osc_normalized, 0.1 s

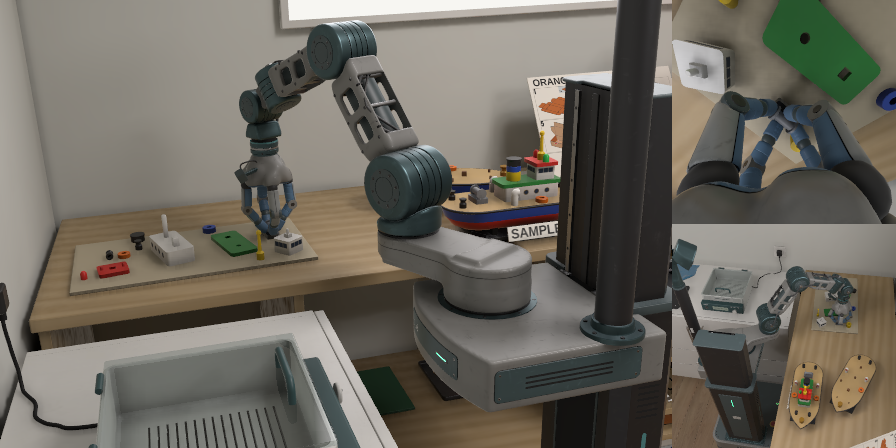R 326 -521 35, 0 0 -100, 8 -100 0, 31, tips 0 -25 157, 13 0 158, 0 25 157, -15 0 157. Base. Camera 548 1013 557, -22 -92 -32, -97 25 -4

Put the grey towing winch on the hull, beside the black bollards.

[-0.011, -0.004, 0.028, -0.001, -0.001, -0.007, 0.80, 0.000, 0.000, 0.000, 0.000, 0.000, 0.000, 0.000, 0.000, 0.000, 0.000, 0.000, 0.000, 0.000, 0.000, 0.000]
